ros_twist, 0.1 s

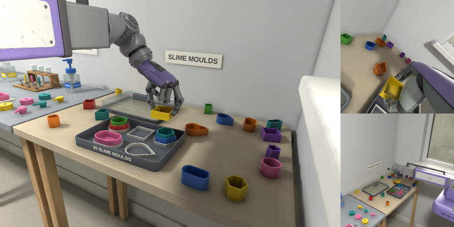R 649 -49 92, 1 0 -100, 14 -99 0, 50, tips 16 14 122, 23 80 123, 6 79 123, -8 28 68, -16 31 60. Base. Camera 183 -323 293, 82 44 -37, 49 -87 3

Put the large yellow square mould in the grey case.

twist: {linear: {x: -0.079, y: 0.155, z: -0.130}, angular: {x: 0.03, y: -0.01, z: -0.21}}
gripper: {position: 0.035}
thumb: {thumb_x: 0.000, thumb_y: 0.000, thumb_z: 0.000}
index: {index_x: 0.000, index_y: 0.000, index_z: 0.000}
middle: {middle_x: 0.000, middle_y: 0.000, middle_z: 0.000}
ring: {ring_x: 0.000, ring_y: 0.000, ring_z: 0.000}
little: {little_x: 0.000, little_y: 0.000, little_z: 0.000}
cmd_vel: {linear: {x: 0.000, y: 0.000}, angular: {z: 0.00}}
